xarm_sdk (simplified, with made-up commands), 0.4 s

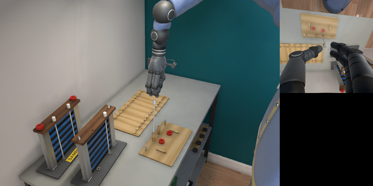R 623 -264 319, 0 11 -99, 0 99 11, 24, tips 0 -24 176, 15 22 178, -15 23 178. Base. Camera 218 637 907, 41 -75 -52, -88 -47 -2
arm.set_servo_cartesian([623.1, -263.9, 319.3, 174.0, 0.1, -179.8])
arm.set_gripper_position(132)
arm.move_thumb(0.0, -23.7, 176.5)
arm.move_index(15.2, 22.2, 177.9)
arm.move_middle(-15.2, 22.7, 177.8)
base.move(0.0, 0.0, 0.0)

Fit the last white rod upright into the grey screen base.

arm.set_servo_cartesian([624.0, -263.1, 300.9, 174.4, -0.1, -179.8])
arm.set_gripper_position(130)
arm.move_thumb(0.0, -23.6, 176.5)
arm.move_index(15.2, 21.7, 177.3)
arm.move_middle(-15.2, 22.6, 177.9)
base.move(0.0, -0.1, -0.1)
